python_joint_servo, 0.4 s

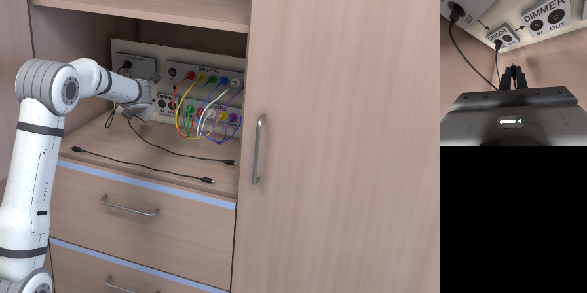R joints -2 19 97 70 29 -48, 729 120 76, 70 48 -53, 17 -83 -53, 11. Torso joints 316. Base. Camera -530 -619 655, 85 31 -43, 36 -93 5
arm.servo_j([-0.026, 0.326, 1.699, 1.226, 0.507, -0.838])
arm.gripper.move(0.011)
torso.move(0.316)
base.move(0.000, 0.000, 0.000)

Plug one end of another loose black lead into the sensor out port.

arm.servo_j([-0.103, 0.399, 1.573, 0.979, 0.365, -0.397])
arm.gripper.move(0.000)
